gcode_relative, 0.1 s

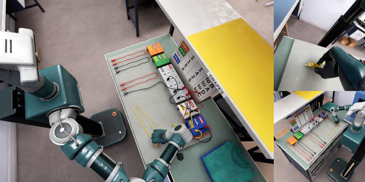R 411 -332 867, -3 -9 -100, -93 37 -1, 0, tips 15 39 125, 15 60 126, 6 45 63, -10 42 56, -22 41 51. Base. Camera 330 -315 1723, 9 37 -92, 93 -36 -5

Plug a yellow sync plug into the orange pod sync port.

G91 G1 X-5.6 Y2.6 Z0.0 A0.1 B0.0 C-5.5 S0.0
